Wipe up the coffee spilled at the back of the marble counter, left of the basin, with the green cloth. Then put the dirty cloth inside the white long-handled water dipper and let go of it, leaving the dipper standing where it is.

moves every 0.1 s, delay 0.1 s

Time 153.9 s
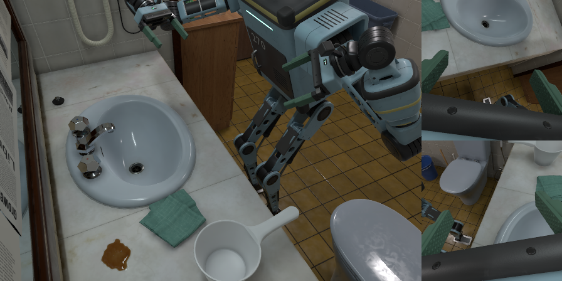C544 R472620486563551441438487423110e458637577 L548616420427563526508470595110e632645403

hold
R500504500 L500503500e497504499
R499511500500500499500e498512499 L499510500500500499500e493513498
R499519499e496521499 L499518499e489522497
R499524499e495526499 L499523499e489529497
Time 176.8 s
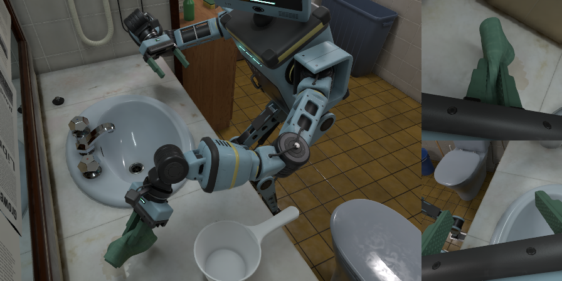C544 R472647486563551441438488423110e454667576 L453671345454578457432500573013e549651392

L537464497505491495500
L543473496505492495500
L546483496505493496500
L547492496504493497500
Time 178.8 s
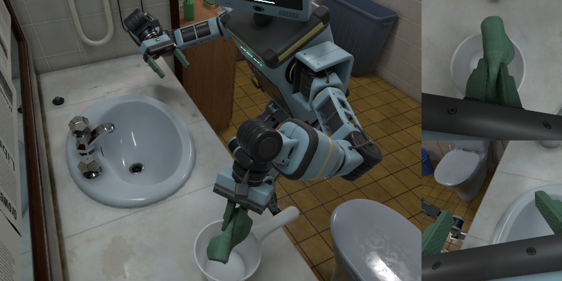C544 R472647486563551441438487423110e454667576 L511656340478590462414500552013e588642383

hold
hold
L499513500504499498500
L497526499507500496500
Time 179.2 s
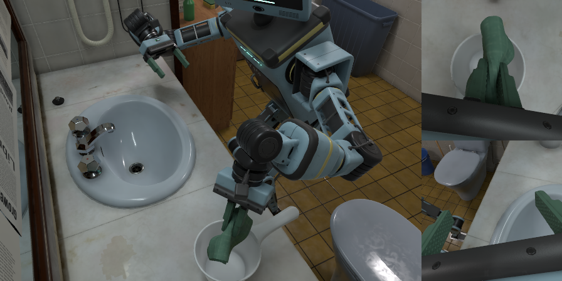C544 R472647486563551441438487423110e454667576 L511656340478590463414500552013e588642383

L497533499508500495500
L497533499507500496500
L499531500504500498500
L500527500
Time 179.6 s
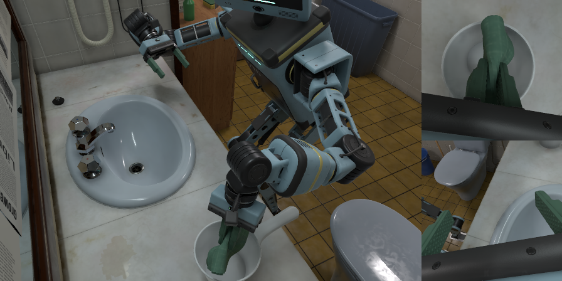C544 R472647485563551441438488423110e454667576 L510670340484595473415500552013e585645383

L500525500
L500525500
L500526500
L500526500
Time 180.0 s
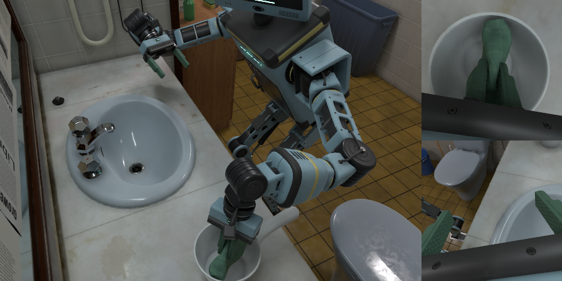C544 R472647486563551441438487423110e454667576 L510682340484595473415500552013e587648383

L500523501
L501519501
L501511500
hold
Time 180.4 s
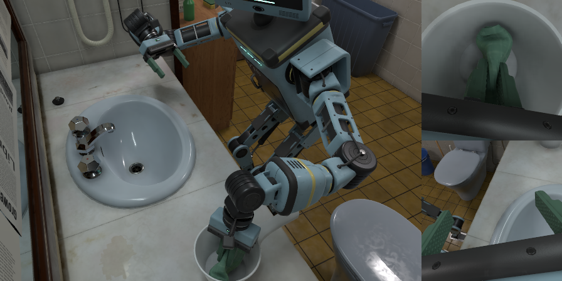C544 R472647486563551441438488423110e454667576 L510691340484595473415500552013e589651384

hold
hold
hold
L500500500500500500540
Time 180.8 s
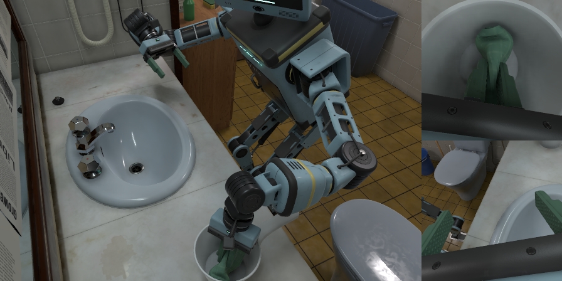C544 R472647486563551441438487423110e454667576 L510691340484595473415500552013e589651384

L500500500500500500540
L500500500500500500540
L500500500500500500540
L500500500500500500527
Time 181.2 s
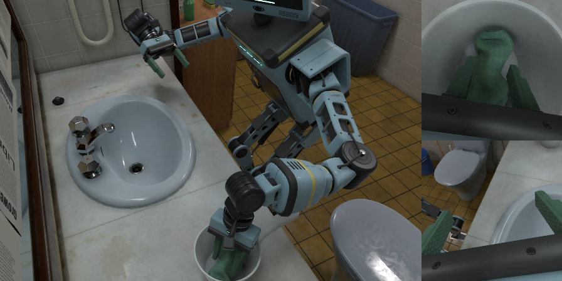C544 R472647486563551441438487423110e454667576 L510691340484595473415500552050e589651384

hold
hold
hold
L500493500
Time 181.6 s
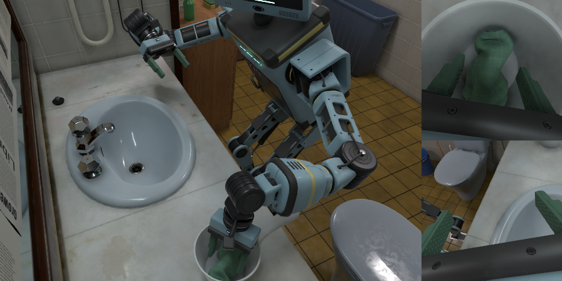C544 R472647486563551441438487423110e454667576 L510691340484595473415500552070e589651384

L499480500
L499468500
L500461501
L501457502499500501500e497487499
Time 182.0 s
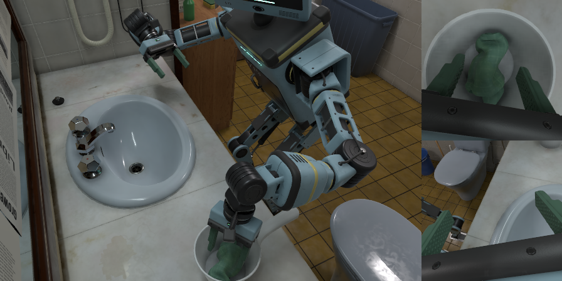C544 R472647486563551441438488423110e454667576 L510681340483595473415500552070e588649383

L503457506495500503500e505486499
L506456510491500505500
L508456514487500507500
L508462514487500508500
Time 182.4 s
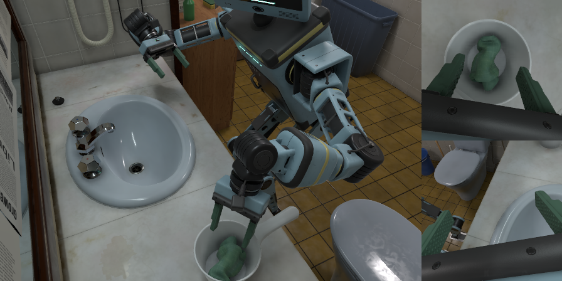C544 R472647486563551441438487423110e454667576 L512662343478591464415500552070e590644383

L507471512490500506500
L504482507494500504500
L501492503497500502500
hold
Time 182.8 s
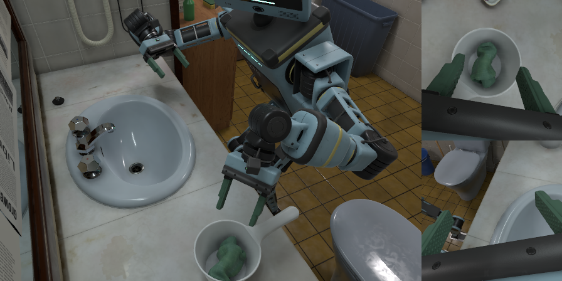C544 R472647486563551441438487423110e454667576 L514651347471583452415500552070e598641384

L500500500
hold
hold
hold
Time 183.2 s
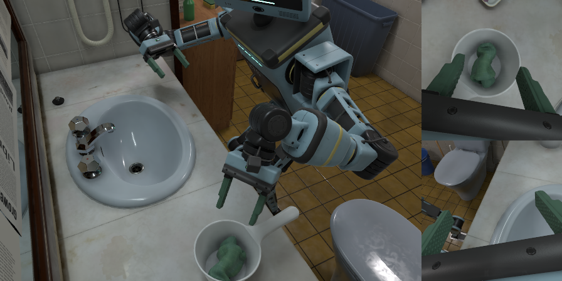C544 R472647486563551441438488423110e454667576 L514651347471583452415500552070e598641384

hold
hold
hold
hold
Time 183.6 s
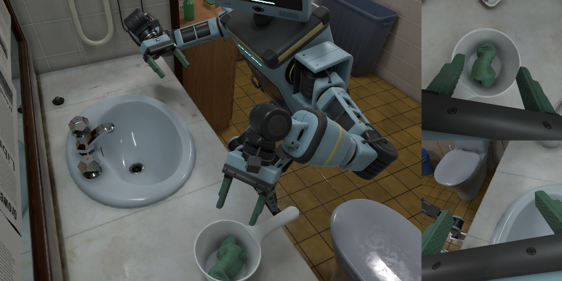C544 R472647486563551441438487423110e454667576 L514651347471583452415500552070e598641384

hold
hold
hold
hold
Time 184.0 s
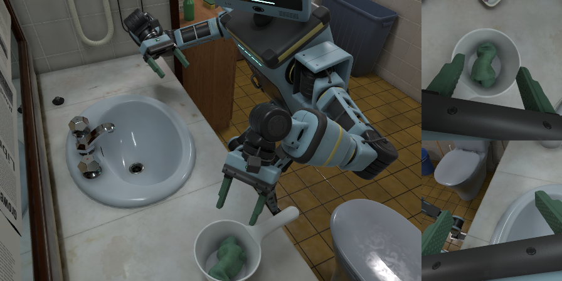C544 R472647486563551441438487423110e454667576 L514651347471583452415500552070e598641384

hold
hold
hold
hold
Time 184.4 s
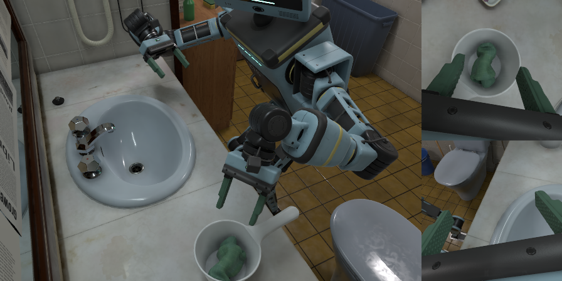C544 R472647486563551441438487423110e454667576 L514651347471583452415500552070e598641384

done
